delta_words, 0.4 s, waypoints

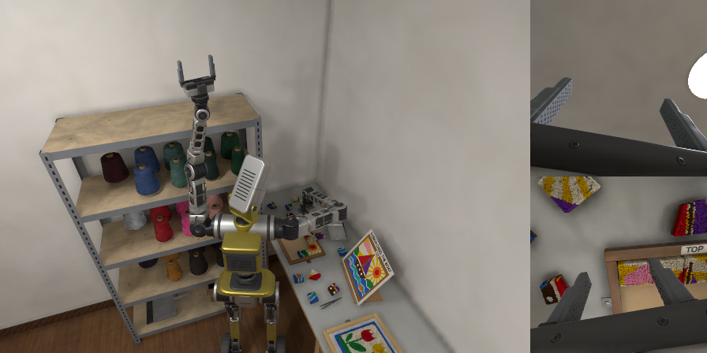R 231 1393 1504, 0 100 0, 44 0 -90, 73. L -265 318 1199, 4 -100 -9, -85 1 -52, 110. Base. Camera 1473, -2 58 82, 100 3 0

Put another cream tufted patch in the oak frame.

R right 62 down 18 away 65 ccw 18 L right 1 B500500500
